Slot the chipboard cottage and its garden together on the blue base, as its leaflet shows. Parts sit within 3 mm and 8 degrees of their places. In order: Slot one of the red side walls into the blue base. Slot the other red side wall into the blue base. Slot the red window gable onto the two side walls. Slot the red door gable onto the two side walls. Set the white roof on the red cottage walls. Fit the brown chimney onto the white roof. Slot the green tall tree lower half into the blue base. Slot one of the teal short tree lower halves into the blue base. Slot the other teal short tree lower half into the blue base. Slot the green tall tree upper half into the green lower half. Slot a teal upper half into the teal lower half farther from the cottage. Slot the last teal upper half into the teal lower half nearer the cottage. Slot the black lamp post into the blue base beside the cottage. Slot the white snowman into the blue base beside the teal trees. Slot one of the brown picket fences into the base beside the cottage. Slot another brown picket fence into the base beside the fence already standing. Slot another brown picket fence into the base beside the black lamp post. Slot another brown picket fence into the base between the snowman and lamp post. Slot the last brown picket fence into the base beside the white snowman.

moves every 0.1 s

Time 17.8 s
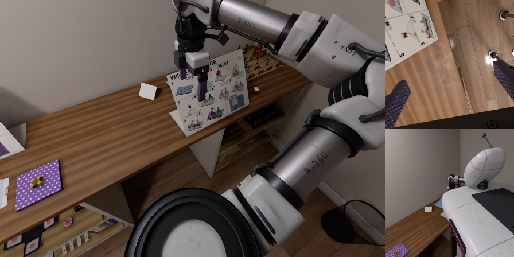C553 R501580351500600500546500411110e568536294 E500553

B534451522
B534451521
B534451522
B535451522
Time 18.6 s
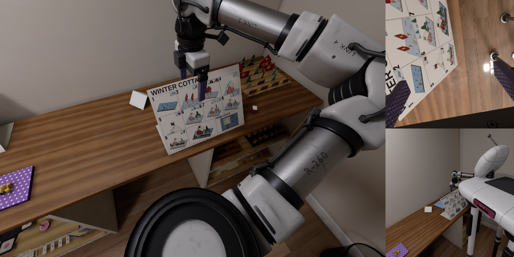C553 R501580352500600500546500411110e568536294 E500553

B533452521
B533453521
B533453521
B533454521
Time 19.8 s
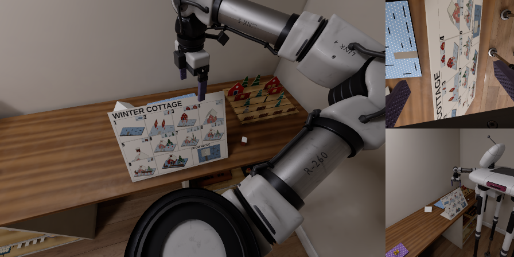C553 R501580352500600500546500411110e568536294 E500553

B528460518
B527461517
B526463517
B525464516
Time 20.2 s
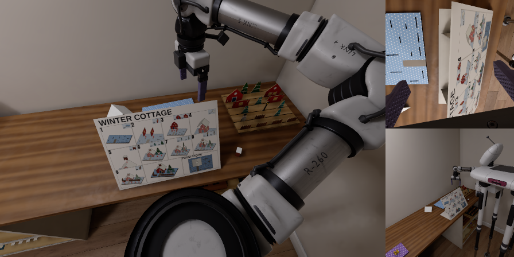C553 R501580351500600500546500411110e568536294 E500553

B525464516
B524465515
B523467515
B522468514
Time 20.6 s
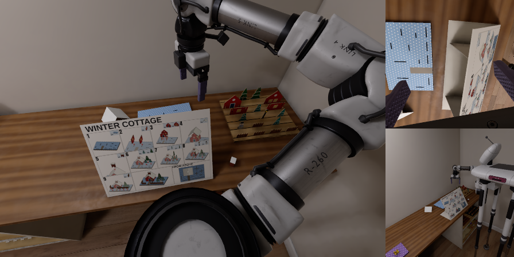C553 R501580351500600500546500411110e568536294 E500553

B521469513
B520471513
B519472512
B519473512
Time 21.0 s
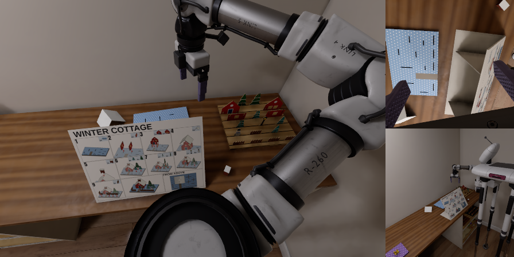C553 R501580351500600500546500411110e568536294 E500553

B518474511
B517476511
B515478510
B514479509
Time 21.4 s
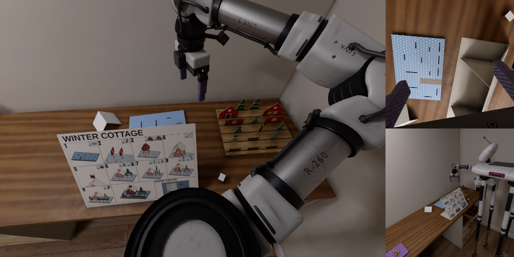C553 R501580351500600500546500411110e568536294 E500553

B513481508
B512482508
B511484508
B510485507
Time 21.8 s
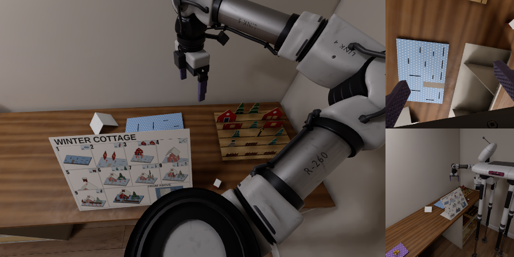C553 R501580351500600500546500411110e568536294 E500553

B509487506
B508488505
B507490504
B506491503
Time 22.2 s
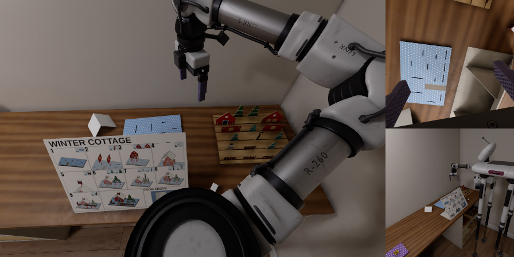C553 R501580351500600500546500411110e568536294 E500553

B505493503
B504495503
B502497502
B501498501
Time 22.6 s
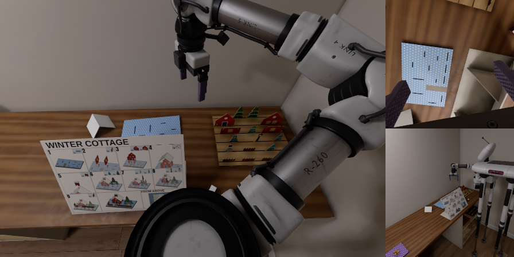C553 R501580351500600500546500411110e568536294 E500553

hold
hold
hold
hold
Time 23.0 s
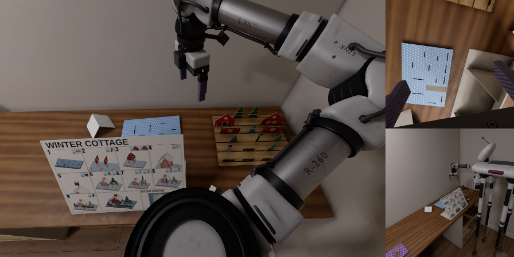C553 R501580351500600500546500411110e568536294 E500553

R504499501500501500500
R510500503500503500460
R520512506500506500460
R528527508500508500460
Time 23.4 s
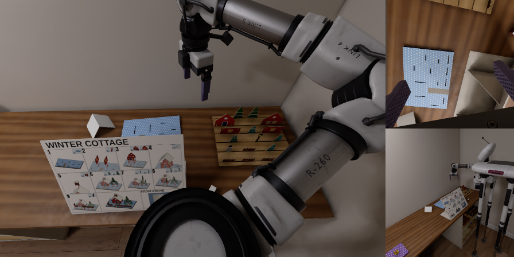C553 R505582353500600500542500409110e570537292 E500553

R533537509500509500500
R533539510500509500500
R533540510500510500460
R534540510500510500460
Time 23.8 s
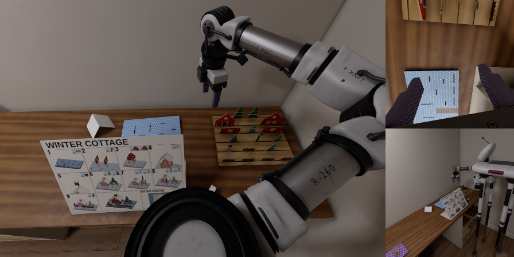C553 R519598357500600499529500404070e576544288 E500553

R533541510501510500460
R533541510501509500460
R532541509500509500460e509524495
R532541509500509500469
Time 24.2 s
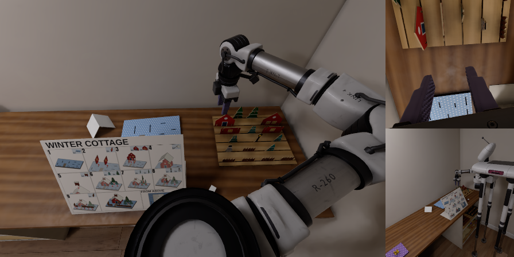C553 R533615360500600500516500401034e580553284 E500553

R530541509500509499500
R528540509500508499500
R522536507500507500500
R517532505501505500500
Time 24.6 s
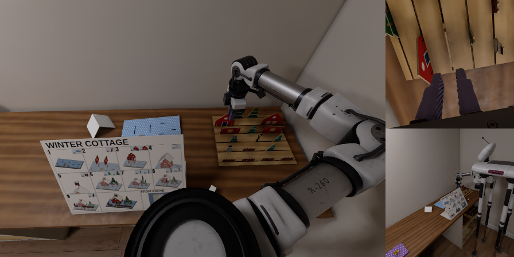C553 R544631364500600499505499400018e582562284 E500553

R509525502
R503519501
R500510500
hold
